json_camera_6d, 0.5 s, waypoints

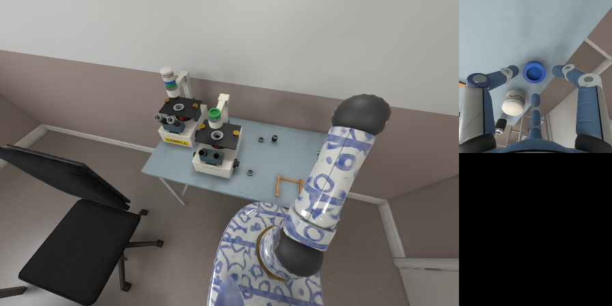R 499 40 777, 0 56 83, 97 21 -14, 63, tips 0 -39 146, 34 20 146, -35 20 146. Base. Camera 717, 0 -56 -83
{"arm": {"position": [0.499, 0.040, 0.777], "rotation": [0.253, -0.803, 0.539, 0.967, 0.211, -0.139], "gripper": 0.063, "thumb": [0.000, -0.039, 0.146], "index": [0.034, 0.020, 0.146], "middle": [-0.035, 0.020, 0.146]}, "base": [0.000, 0.000, 0.000]}

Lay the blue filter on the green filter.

{"arm": {"position": [0.497, 0.059, 0.800], "rotation": [0.253, -0.804, 0.539, 0.967, 0.211, -0.140], "gripper": 0.054, "thumb": [0.000, -0.034, 0.146], "index": [0.028, 0.016, 0.145], "middle": [-0.029, 0.016, 0.145]}, "base": [0.000, 0.000, 0.000]}
